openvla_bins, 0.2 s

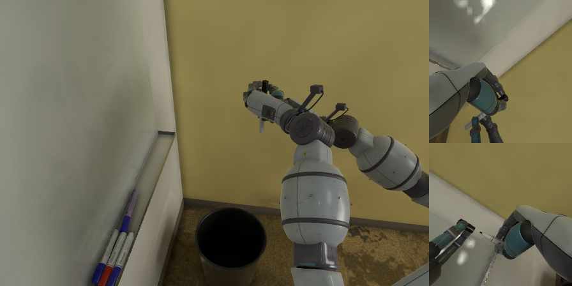R 165 -93 1028, -98 14 -16, -22 -63 75, 10, tips 22 42 153, 29 72 155, 6 73 154. L 149 -163 941, 14 -51 85, 99 9 -11, 12, tips 21 -41 153, 30 -75 155, 6 -73 155. Camera 1427, 0 -76 -64

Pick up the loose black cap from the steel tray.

128 128 128 128 128 128 0 128 128 128 128 128 128 128 128 128 128 128 129 128 128 128 1 128 128 128 128 128 128 128 128 128
